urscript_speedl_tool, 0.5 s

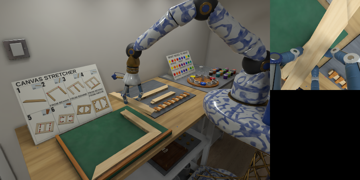R -32 400 756, -9 100 -1, 59 7 81, 46, tips 0 -36 147, 25 15 145, -24 14 145. Base. Camera 1325, -1 42 91, 100 2 0

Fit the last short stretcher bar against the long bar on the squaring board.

speedl(in_tool([-0.019, -0.041, 0.006, -0.02, -0.08, 0.38]), a=5)
rq_move(200)
set_thumb([0.000, 0.000, 0.000])
set_index([0.000, 0.000, 0.000])
set_middle([0.000, 0.000, 0.000])
set_base([0.000, 0.000, 0.000])
